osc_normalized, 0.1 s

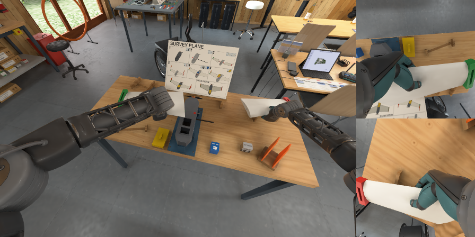R 591 -732 91, 79 -52 -34, -28 19 -94, 18, tips 15 29 124, 20 62 125, 4 63 125, -12 65 121. L 688 -41 251, 94 1 -35, 35 1 94, 18, tips 15 -30 124, 21 -63 125, 4 -63 125, -12 -65 121. Base. Head -17 52. Camera 231 -22 725, 58 -18 -79, -29 -96 0

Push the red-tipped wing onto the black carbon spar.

[-0.002, 0.002, 0.001, 0.000, 0.000, 0.000, 0.92, 0.000, 0.000, 0.000, 0.000, 0.000, 0.000, 0.000, 0.000, 0.000, 0.000, 0.000, 0.000, 0.000, 0.000, 0.000, 0.000, 0.000, 0.000, 0.93, 0.000, 0.000, 0.000, 0.000, 0.000, 0.000, 0.000, 0.000, 0.000, 0.000, 0.000, 0.000, 0.000, 0.000, 0.000, 0.000, 0.000]
